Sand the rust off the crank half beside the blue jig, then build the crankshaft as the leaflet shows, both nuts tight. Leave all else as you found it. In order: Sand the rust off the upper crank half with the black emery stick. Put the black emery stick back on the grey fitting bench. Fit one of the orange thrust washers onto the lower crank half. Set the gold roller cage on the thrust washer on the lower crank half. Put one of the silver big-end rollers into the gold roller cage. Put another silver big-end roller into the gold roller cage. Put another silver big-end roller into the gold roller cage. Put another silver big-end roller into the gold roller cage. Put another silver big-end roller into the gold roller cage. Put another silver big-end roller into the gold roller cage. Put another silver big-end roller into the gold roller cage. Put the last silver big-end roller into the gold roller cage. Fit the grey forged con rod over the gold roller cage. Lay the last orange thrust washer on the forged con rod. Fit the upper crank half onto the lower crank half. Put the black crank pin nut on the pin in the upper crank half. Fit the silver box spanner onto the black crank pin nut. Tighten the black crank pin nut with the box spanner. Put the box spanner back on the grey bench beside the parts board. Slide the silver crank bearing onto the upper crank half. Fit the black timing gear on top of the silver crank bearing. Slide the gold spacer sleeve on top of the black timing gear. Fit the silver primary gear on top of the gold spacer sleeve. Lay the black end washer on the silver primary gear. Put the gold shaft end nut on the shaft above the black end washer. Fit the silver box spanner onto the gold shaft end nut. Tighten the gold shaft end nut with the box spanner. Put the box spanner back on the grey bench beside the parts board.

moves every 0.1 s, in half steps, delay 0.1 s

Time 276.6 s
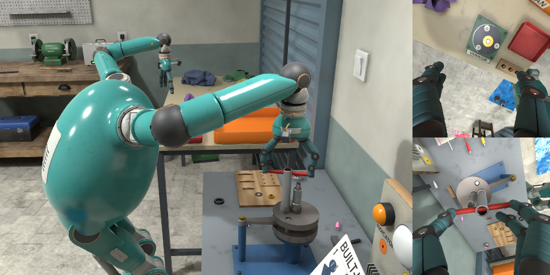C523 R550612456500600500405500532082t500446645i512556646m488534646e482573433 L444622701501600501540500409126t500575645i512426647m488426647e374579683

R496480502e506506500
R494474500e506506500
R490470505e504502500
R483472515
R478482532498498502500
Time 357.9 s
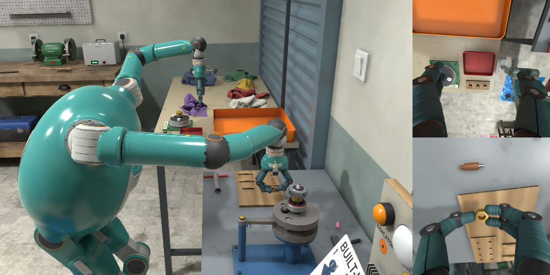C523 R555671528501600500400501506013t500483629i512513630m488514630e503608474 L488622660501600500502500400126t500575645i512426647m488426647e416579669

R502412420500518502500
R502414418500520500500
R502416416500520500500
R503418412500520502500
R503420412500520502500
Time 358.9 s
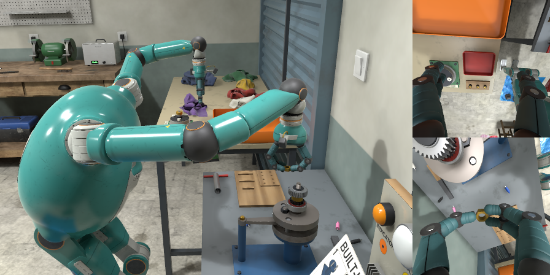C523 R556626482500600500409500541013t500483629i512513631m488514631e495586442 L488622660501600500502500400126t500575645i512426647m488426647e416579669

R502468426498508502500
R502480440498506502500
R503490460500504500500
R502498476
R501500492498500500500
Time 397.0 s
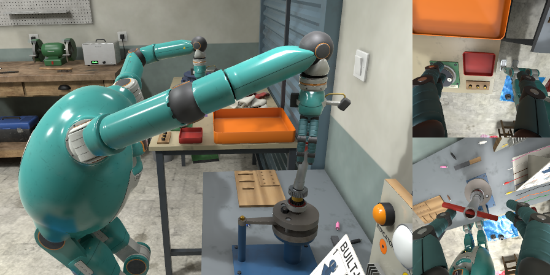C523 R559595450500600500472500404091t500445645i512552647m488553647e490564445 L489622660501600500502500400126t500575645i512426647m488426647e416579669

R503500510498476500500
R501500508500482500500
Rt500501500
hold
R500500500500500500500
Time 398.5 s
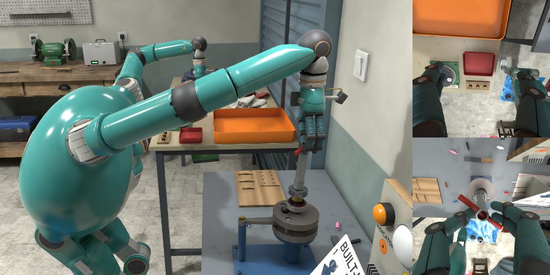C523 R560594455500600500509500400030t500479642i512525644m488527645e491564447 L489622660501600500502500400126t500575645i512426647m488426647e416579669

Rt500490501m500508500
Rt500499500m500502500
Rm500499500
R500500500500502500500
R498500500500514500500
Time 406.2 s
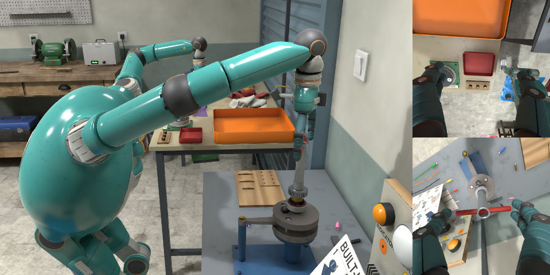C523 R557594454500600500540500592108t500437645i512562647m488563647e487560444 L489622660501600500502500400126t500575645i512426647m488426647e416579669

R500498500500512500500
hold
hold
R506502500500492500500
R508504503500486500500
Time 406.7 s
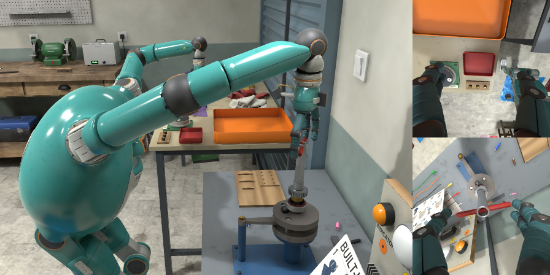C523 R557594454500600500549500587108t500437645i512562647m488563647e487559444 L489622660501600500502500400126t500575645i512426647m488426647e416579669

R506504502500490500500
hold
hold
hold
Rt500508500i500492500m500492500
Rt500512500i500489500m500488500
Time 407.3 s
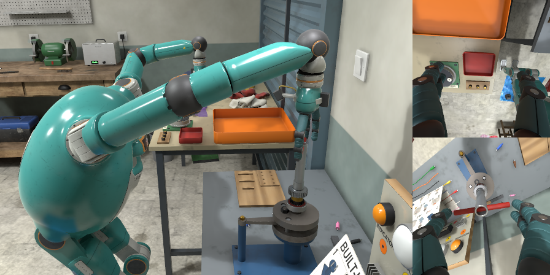C523 R558594455500600501543499590108t500437645i512562647m488563647e488560446 L489622660501600500502500400126t500575645i512426647m488426647e416579669

Ri500489500m500488500
Rt500501500i500501500m500488500
Rt500497500i500498500m500499500
Rt500504502i500492501m500497501
Rt500512502i500487501m500494501
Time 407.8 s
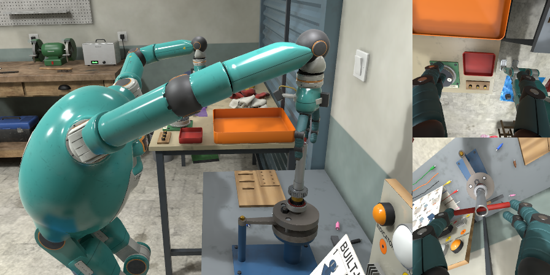C523 R558594454500600500543500590094t500442645i512557647m488549647e488560446 L489622660501600500502500400126t500575645i512426647m488426647e416579669

Rt500516501i500488501m500491500
Rt500517500i500484500m500489499
Rt500518499i500482500m500491499
Ri500479500m500493499
Ri500478500
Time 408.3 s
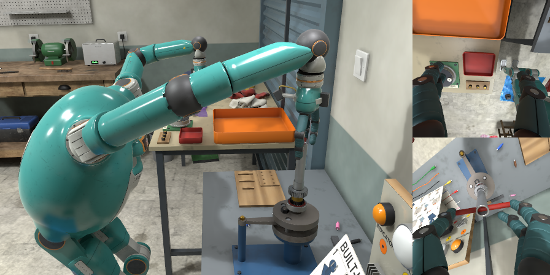C523 R558594454500600500543500590084t500446646i512557646m488537646e488560446 L489622660501600500502500400126t500575645i512426647m488426647e416579669

hold
hold
hold
R502500502
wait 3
R500498502
R500494502
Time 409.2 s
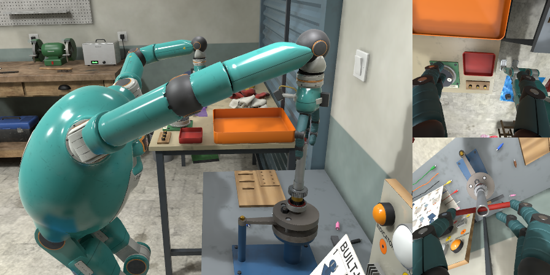C523 R559594455500600500543500590082t500446645i512557646m488535646e488560446 L489622660501600500502500400126t500575645i512426647m488426647e416579669

R500488502
R500482502
R498478502
R494476504502498500500
R485476511500496500500
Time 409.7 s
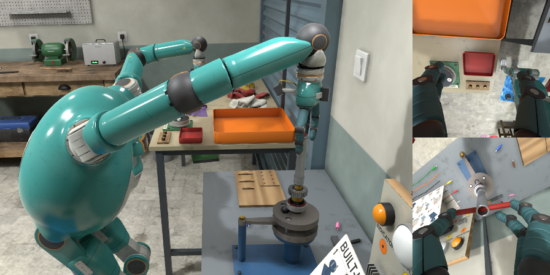C523 R558590455500600500543500590082t500447646i512557646m488535646e489559448 L489622660501600500502500400126t500575645i512426647m488426647e416579669

R478478522500494500500
R471488540502488502500
R465502560502480504500
R462516577502472504500
R459528587502466504500e489492489
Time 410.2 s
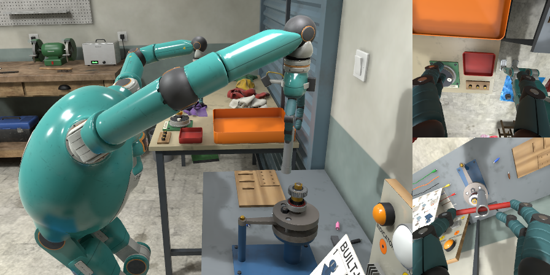C523 R551588466498600501531500595082t500447646i512557646m488535646e485556445 L489622660501600500502500400126t500575645i512426647m488426647e416579669

R457538593502460506500
R457544593500456506500
R457548591500452506500
R459552591500450506500
R459554589500448506500
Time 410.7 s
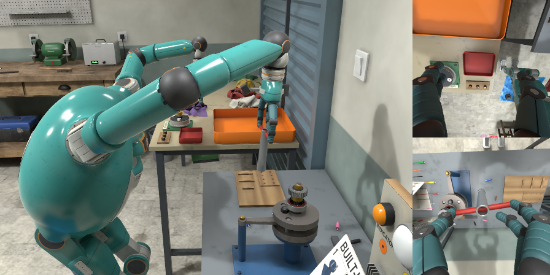C523 R539600491494600498491501600082t500447646i512557646m488535646e485556445 L489622660501600500502500400126t500575645i512426647m488426647e417579669

R459554589500446506500
R459556587497444508500
R459556587498444506500
R459558587496444506500
R459558587496446506500
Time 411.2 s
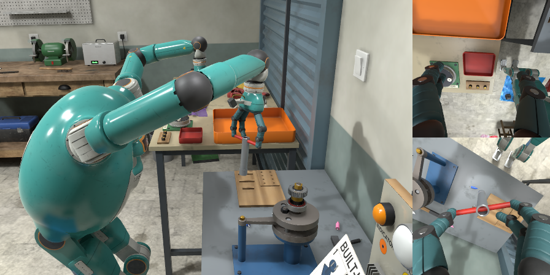C523 R529615515490599492443501582082t500447646i512557646m488535646e492560456 L489622660501600500502500400126t500575645i512426647m488426647e416579669

R459560587496446504500
R460560585496446502500e514516575
R460560585496448504500e512522579
R460558583496452502500
R462560581496458502500
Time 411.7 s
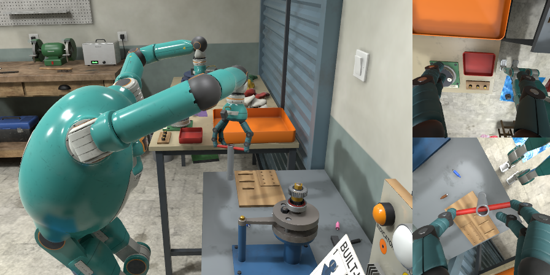C523 R518632538493598482410502544082t500447646i512557646m488535646e497566476 L489622660501600500502500400126t500575645i512426647m488426647e416579669

R462556577496460500500
R465552572496466500500
R469546564496472500500
R476538552498478500500
R479532543500484500500
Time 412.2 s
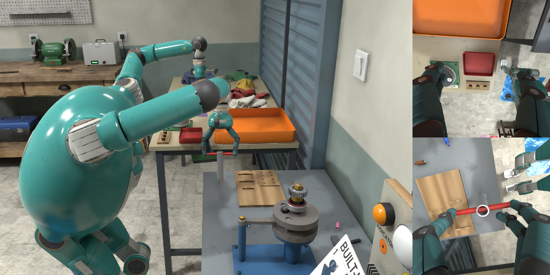C523 R509647557500597476401502512082t500447646i512557646m488535646e497575497 L489622660501600500502500400126t500575645i512426647m488426647e416579669

R484524531500490500500
R488516523500492500500
R495508514
R498504506
R500500502500500500500
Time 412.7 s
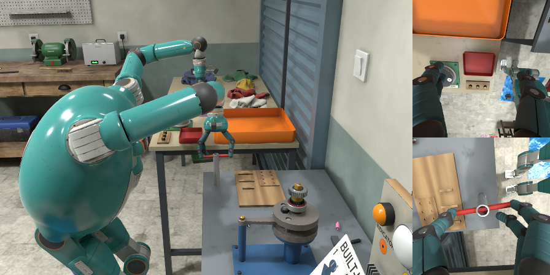C523 R506652564501597476400502504082t500447645i512557646m488535646e495579505 L489622660501600500502500400126t500575645i512426647m488426647e416579669

hold
R500498500
hold
hold
hold
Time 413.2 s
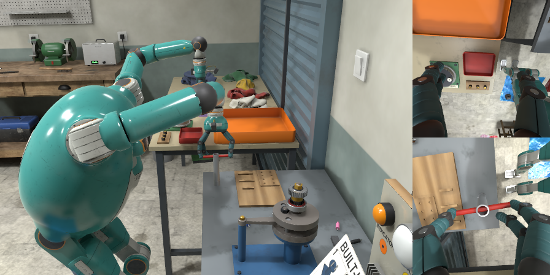C523 R505652564501597476400502504082t500447645i512557646m488535646e495579505 L489622660501600500502500400126t500575645i512426647m488426647e416579669

hold
R498498498
hold
hold
R500500500498500500500
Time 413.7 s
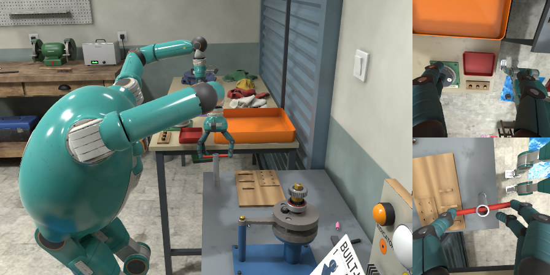C523 R505652564501597477400502504082t500447645i512557646m488535646e495579505 L489622660501600500502500400126t500575645i512426647m488426647e416579669

hold
hold
R500502500
R500504500
R500506500
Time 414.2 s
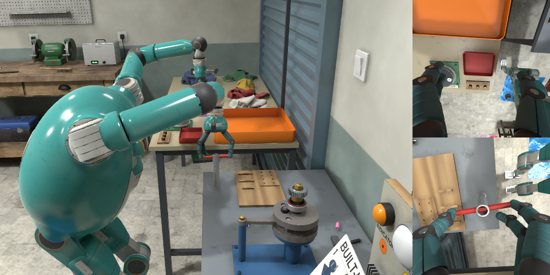C523 R505652564501597476400503504082t500447645i512557646m488535646e495579505 L489622660501600500502500400126t500575645i512426647m488426647e416579669

R500508500
R500508500
R500508500
R500508500
R500498500
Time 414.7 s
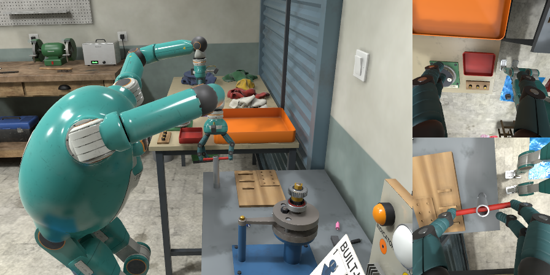C523 R505654564502597476400503504082t500447645i512557646m488535646e495581506 L489622660501600500502500400126t500575645i512426647m488426647e416579669

hold
hold
Rt500515500i500476500
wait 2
R499500512504500500500
R498502524506500500500
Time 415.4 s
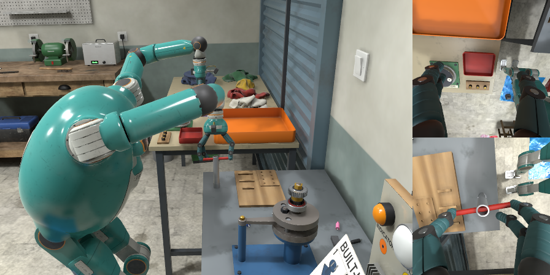C523 R505654564501597476400502504082t500447645i512557646m488535646e495581506 L489622660501600500502500400126t500575645i512426647m488426647e416579669

R497508534510500501500
R497514540512500501500
R497524544516500501500
R497536540518500501500
R498550528518500499500
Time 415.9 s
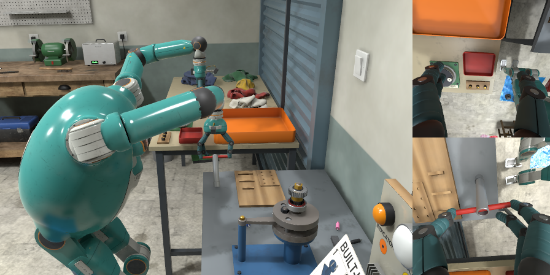C523 R505658574500599487400501505082t500447645i512557646m488535646e494584509 L489622660501600500502500400126t500575645i512426647m488426647e416579669

R501558518518500499500
R499560508516500501500
R500556502510500501500
R500548498
R500540498502500500500
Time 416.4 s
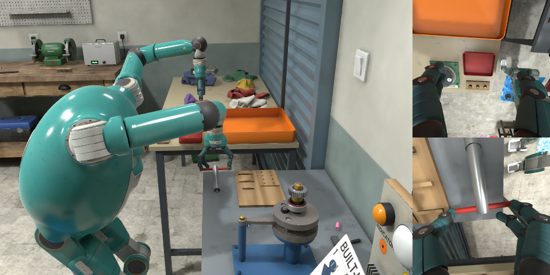C523 R505673578500600500400500505082t500447645i512557646m488535646e497593507 L489622660501600500502500400126t500575645i512426647m488426647e416579669

R500528500
R500522500
R500514500
R500510500
hold
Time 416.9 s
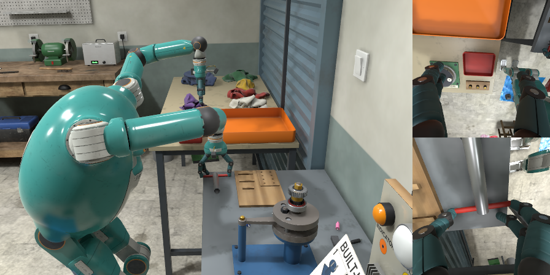C523 R505680578500600500400500505082t500447645i512557646m488535646e497598507 L489622660501600500502500400126t500575645i512426647m488426647e416579669

hold
R500502500t500511500i500482501
Rt500504500i500494501
Rt500499500i500501500m500501500
Rt500498500i500502500m500503500
Rt500497500i500503500m500504500
Rt500496500i500504500m500505500
Rt500491500i500511500m500520500
Rm500524500
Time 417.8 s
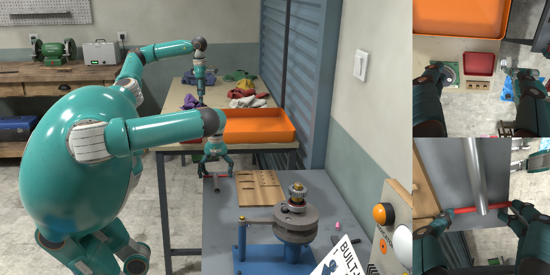C523 R505680578500600500400500505091t500442645i512562646m488539646e497598507 L489622660501600500502500400126t500575645i512426647m488426647e416579669

Rt500495500i500504500m500521500
Rt500499500i500497500
Ri500494500
Ri500494500
R500498500
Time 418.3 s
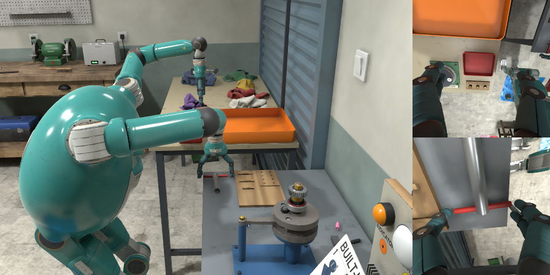C523 R505680578500600500400500505110t500436645i512565646m488562646e497598507 L489622660501600500502500400126t500575645i512426647m488426647e416579669

R500484500
R500466500
R500442500
R500422500
R500402500
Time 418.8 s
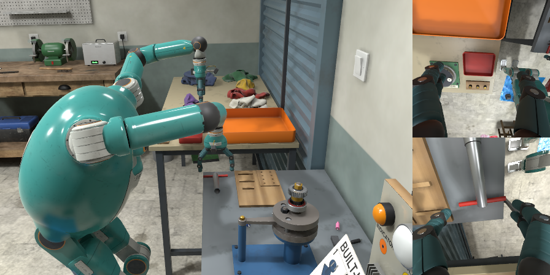C523 R505671578500600500400500505109t500436645i512562646m488562646e497594506 L489622660501600500502500400126t500575645i512426647m488426647e416579669

R500392498
R500388500
R500388500
R500388500
R500390500
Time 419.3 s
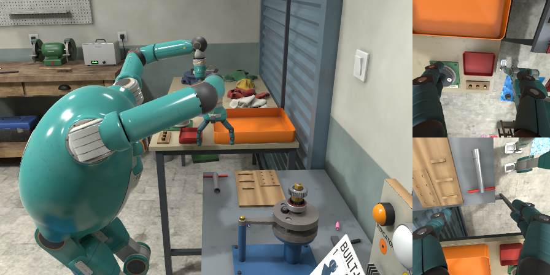C523 R505641578500600501400500505109t500436645i512562646m488562646e496578504 L489622660501600500502500400126t500575645i512426647m488426647e416579669

R500412500
R500438500
R500468500
hold
R500500500
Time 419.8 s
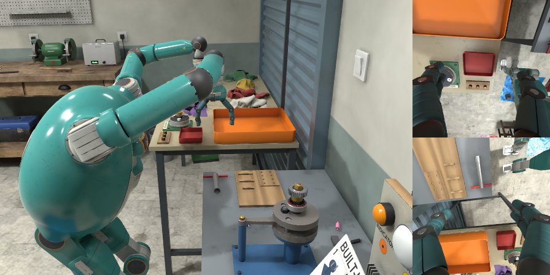C523 R505624578500600500400500505109t500436645i512562646m488562646e492569504 L489622660501600500502500400126t500575645i512426647m488426647e416579669

hold
hold
hold
hold
hold
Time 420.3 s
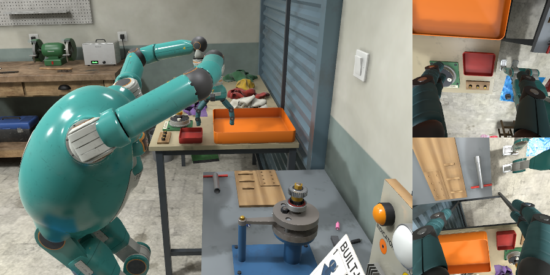C523 R505624578500600500400500505109t500436645i512562646m488562646e492569504 L489622660501600500502500400126t500575645i512426647m488426647e416579669

hold
hold
hold
hold
hold
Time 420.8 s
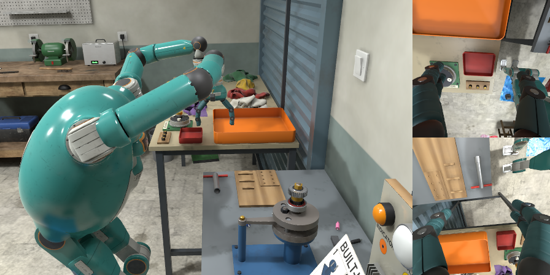C523 R505624578500600500400500505109t500436645i512562646m488562646e492569504 L489622660501600500502500400126t500575645i512426647m488426647e416579669

done
